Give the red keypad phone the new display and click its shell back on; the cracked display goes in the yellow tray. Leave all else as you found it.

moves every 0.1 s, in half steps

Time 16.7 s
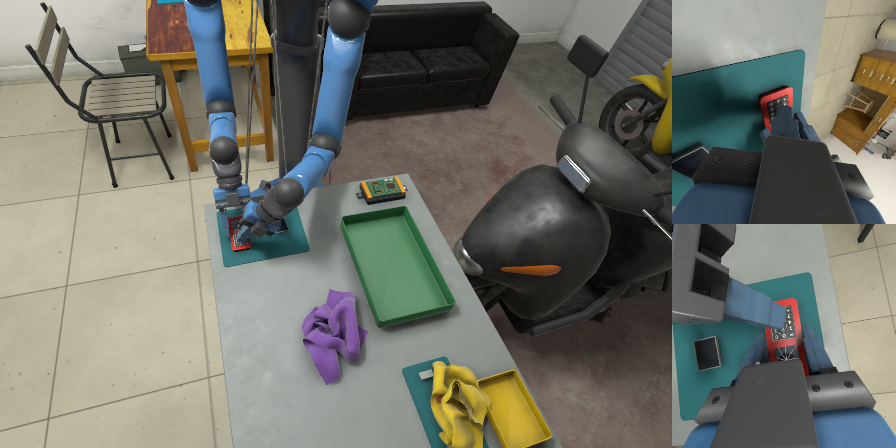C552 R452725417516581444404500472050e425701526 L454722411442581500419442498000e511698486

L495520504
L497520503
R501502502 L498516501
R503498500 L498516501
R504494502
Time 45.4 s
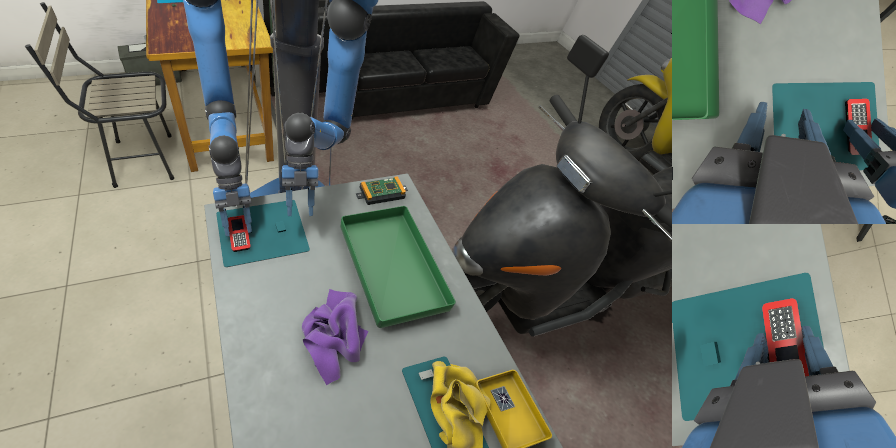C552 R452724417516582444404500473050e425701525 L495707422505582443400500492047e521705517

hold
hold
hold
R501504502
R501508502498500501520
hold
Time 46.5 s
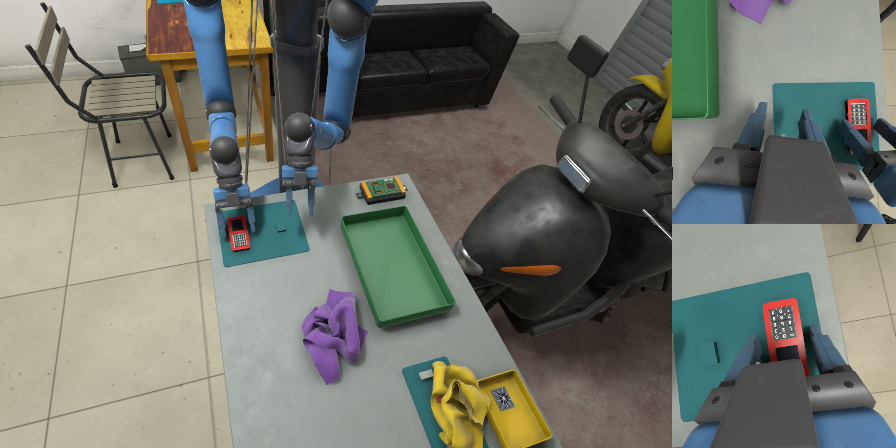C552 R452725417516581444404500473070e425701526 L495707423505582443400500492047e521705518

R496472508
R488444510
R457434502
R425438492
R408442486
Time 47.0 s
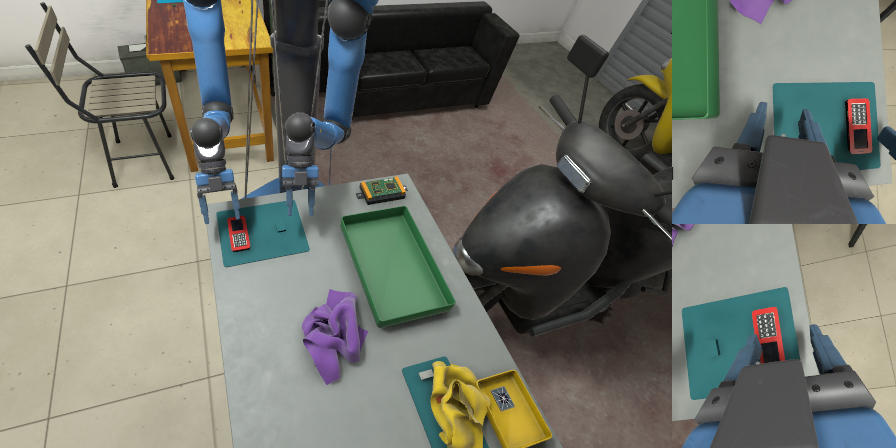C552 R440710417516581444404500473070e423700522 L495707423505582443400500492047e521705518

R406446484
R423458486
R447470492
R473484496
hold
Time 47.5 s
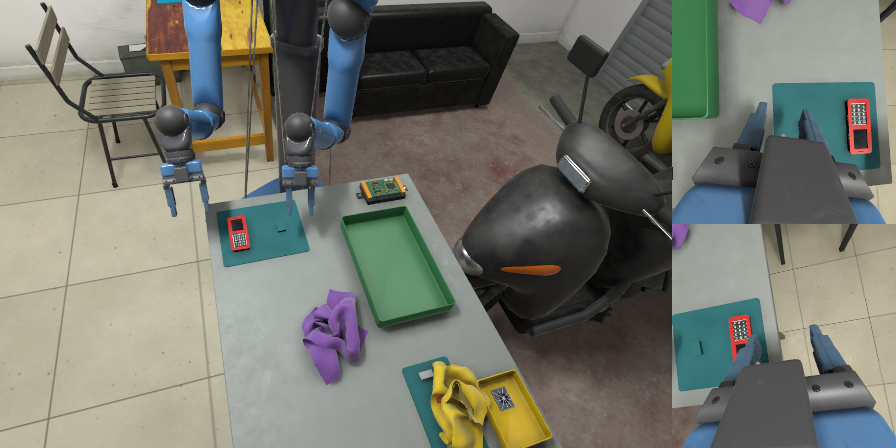C552 R425701414516581444404500472070e418698515 L495707423505582443400500492047e521705518

R501500502
hold
hold
hold
hold
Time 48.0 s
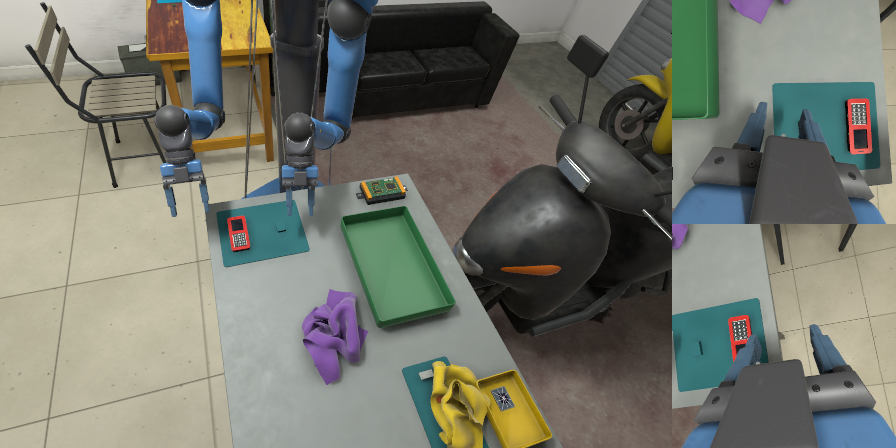C552 R425701414516581444404500473070e418698515 L495707423505582443400500492047e521705518

hold
hold
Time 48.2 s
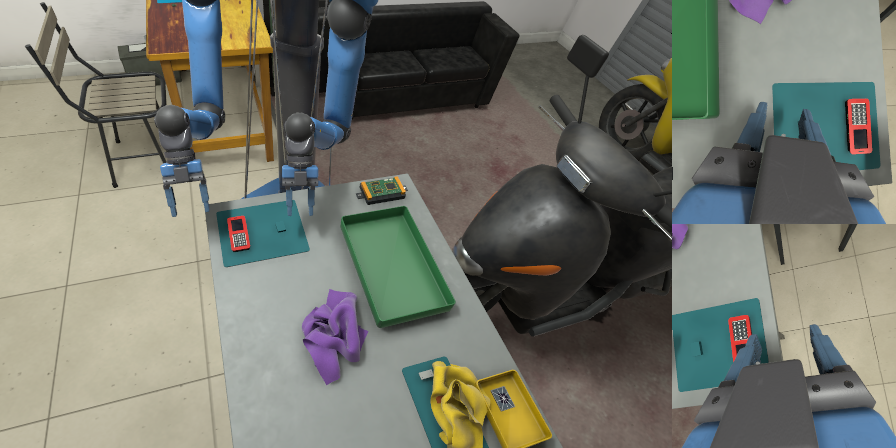C552 R425701414516581444404500473070e418698515 L495707423505582443400500492047e521705518

hold
hold
hold
hold
hold
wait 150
done
